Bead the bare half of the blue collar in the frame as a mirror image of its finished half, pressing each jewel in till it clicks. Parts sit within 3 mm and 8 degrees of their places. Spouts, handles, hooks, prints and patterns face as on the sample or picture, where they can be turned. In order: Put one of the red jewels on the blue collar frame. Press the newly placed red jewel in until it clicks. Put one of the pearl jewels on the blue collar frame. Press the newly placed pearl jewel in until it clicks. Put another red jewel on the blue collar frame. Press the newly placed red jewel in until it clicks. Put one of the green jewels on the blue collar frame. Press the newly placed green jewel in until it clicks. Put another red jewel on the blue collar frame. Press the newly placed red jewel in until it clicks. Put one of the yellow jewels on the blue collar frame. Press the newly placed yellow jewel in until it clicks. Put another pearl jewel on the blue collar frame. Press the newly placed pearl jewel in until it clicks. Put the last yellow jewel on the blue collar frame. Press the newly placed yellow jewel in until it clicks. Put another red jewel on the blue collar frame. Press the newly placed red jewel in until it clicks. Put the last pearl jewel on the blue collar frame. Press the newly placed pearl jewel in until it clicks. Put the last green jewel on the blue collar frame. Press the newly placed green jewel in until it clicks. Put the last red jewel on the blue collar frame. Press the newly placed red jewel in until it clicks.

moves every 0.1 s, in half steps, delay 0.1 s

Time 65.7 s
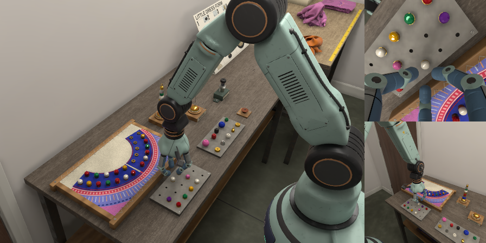C539 R499698434500600501404500529023t500481646i516509647m483510646e537560412

R500504500
hold
hold
R500514500
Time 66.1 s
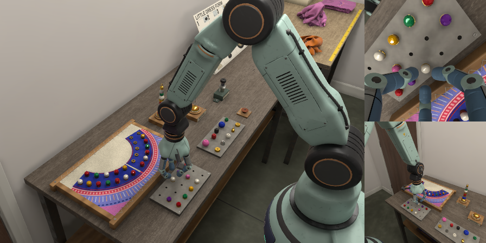C539 R499699434500600500404500529023t500481646i516509647m483510646e536561413

R500526500
R498530500
R498528500
R500522500
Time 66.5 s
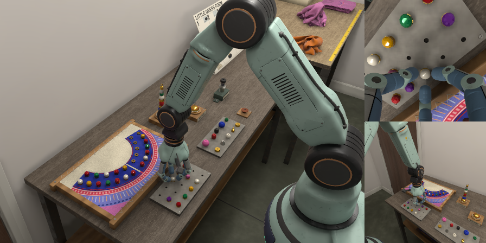C539 R499705434501600500404500529023t500481646i516509647m483510646e533564414

R500516500
hold
hold
Rt500502499i497499499m503499499
Rt500506498i493497497m507496497
